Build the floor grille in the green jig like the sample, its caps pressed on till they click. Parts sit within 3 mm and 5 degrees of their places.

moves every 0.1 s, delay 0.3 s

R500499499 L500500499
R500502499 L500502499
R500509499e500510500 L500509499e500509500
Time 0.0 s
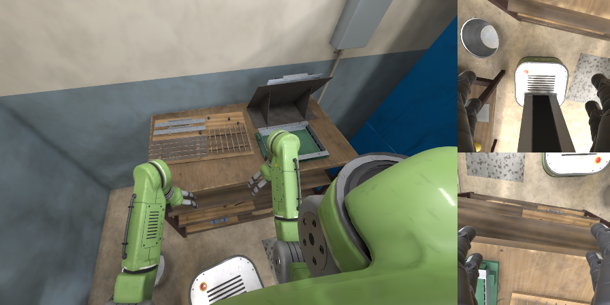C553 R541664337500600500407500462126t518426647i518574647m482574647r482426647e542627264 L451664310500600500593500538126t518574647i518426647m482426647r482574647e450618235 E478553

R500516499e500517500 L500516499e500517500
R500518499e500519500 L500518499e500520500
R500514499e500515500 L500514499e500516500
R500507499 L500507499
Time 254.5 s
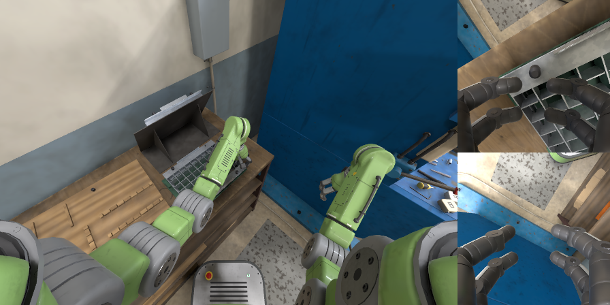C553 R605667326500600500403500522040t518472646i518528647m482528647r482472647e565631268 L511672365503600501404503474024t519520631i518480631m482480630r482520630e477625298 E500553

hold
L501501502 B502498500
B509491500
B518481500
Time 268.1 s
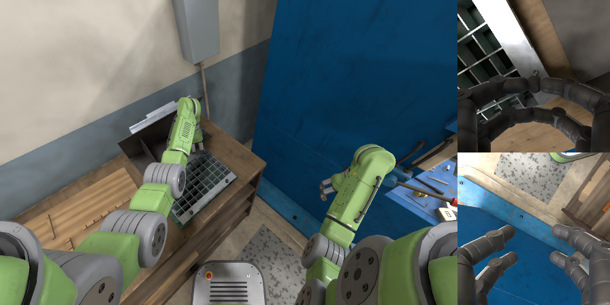C553 R606667326500600500403500522040t518472646i518528647m482528647r482472647e565631268 L463673390500600500475500597009t519512631i518487630m482495630r482505630e459611314 E500553

L502506504499499500500
L501506504
L501507503
L501507502
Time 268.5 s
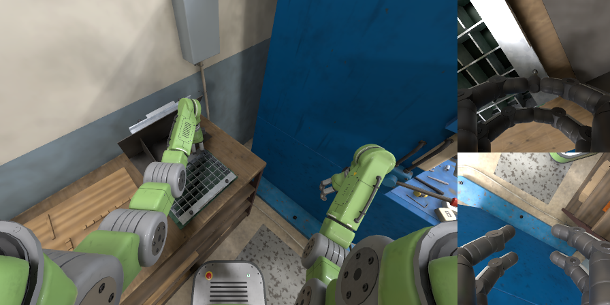C553 R606667326500600500403500522040t518472646i518528647m482528647r482472647e565631268 L463675391500600499474501597009t519512631i518487630m482495630r482505630e459611315 E500553

L501507501
L501507502
L501508502
L501507502
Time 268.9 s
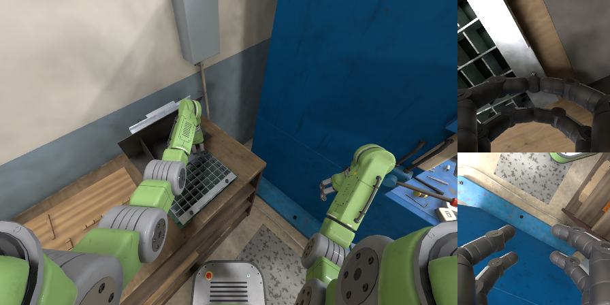C553 R606667325500600500403500522040t518472646i518528647m482528647r482472647e565631268 L463678391500600499474501596009t519512631i518487630m482495630r482505630e459611316 E500553

L501507501
L501507502
L501507502
L501507502
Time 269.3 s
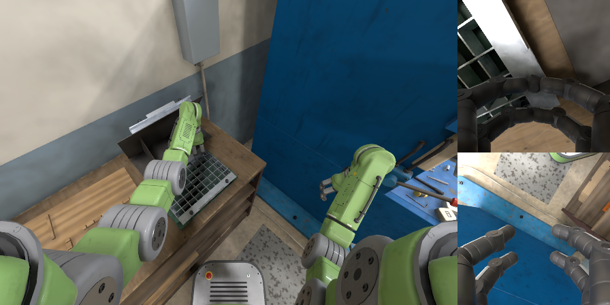C553 R606667325500600500403500522040t518472646i518528647m482528647r482472647e565631268 L463680391500600499474501596009t519512631i518487630m482495630r482505630e459611316 E500553

L501506501
L502505502
L501505502
L501506501
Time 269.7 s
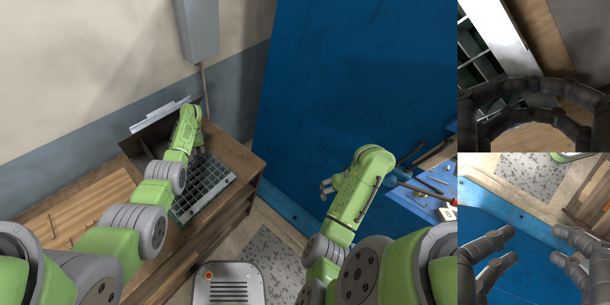C553 R606667326500600500403500522040t518472646i518528647m482528647r482472647e565631268 L463682391500600499474501596009t519512631i518487630m482495630r482505630e459611316 E500553

L501507501
L501508501
L501509501
hold
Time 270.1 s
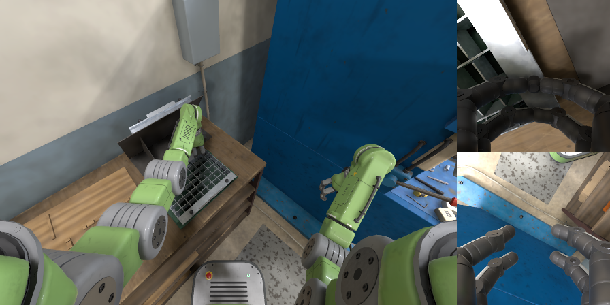C553 R606667326500600500403500522040t518472646i518528647m482528647r482472647e565631268 L463682392500600500474500596009t519512630i518487630m482495630r482505630e459611317 E500553

L502509501i499527480
L502510501
L502511501
L502502503
L502502502
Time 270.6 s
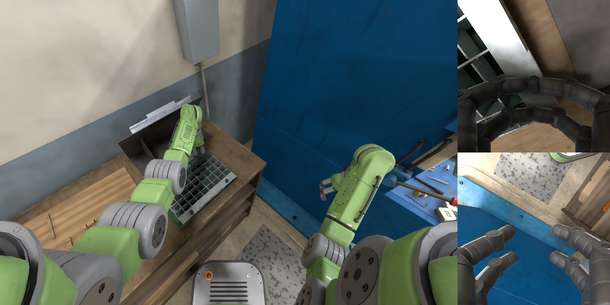C553 R606667326500600500403500522040t518472646i518528647m482528647r482472647e565631269 L463683392499600500473500596009t519512630i518487629m482495630r482505630e459611318 E500553

hold
hold
hold
hold
